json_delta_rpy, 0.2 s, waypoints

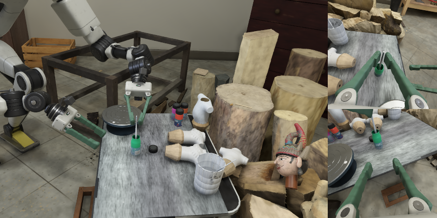R 653 117 54, 74 43 -52, 50 -86 0, 60. L 768 203 146, 56 -67 -48, -77 -64 -1, 11. Camera 1297 -396 646, -50 72 -49, 79 60 8

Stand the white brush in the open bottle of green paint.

{"right": {"position": {"x": 0.0, "y": 0.2, "z": -0.1}}, "left": {"position": {"x": 0.1, "y": 0.1, "z": -0.1}, "grip": 0.32}}
